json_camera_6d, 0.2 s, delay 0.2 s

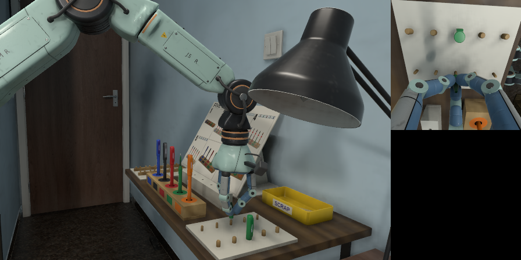R 82 177 666, -3 99 14, -100 -3 2, 4, tips 0 -9 146, 8 4 146, -9 5 146. Base. Camera 309, 2 -99 -13
{"arm": {"position": [0.082, 0.177, 0.666], "rotation": [-0.024, 0.136, -0.990, -0.999, -0.033, 0.020], "gripper": 0.004, "thumb": [0.000, -0.009, 0.146], "index": [0.008, 0.004, 0.146], "middle": [-0.009, 0.005, 0.146]}, "base": [0.000, 0.000, 0.000]}

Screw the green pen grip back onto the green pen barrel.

{"arm": {"position": [0.078, 0.078, 0.661], "rotation": [-0.004, 0.140, -0.990, -1.000, -0.030, 0.000], "gripper": 0.000, "thumb": [0.000, 0.001, 0.140], "index": [-0.005, -0.003, 0.137], "middle": [0.005, -0.004, 0.137]}, "base": [0.000, 0.000, 0.000]}
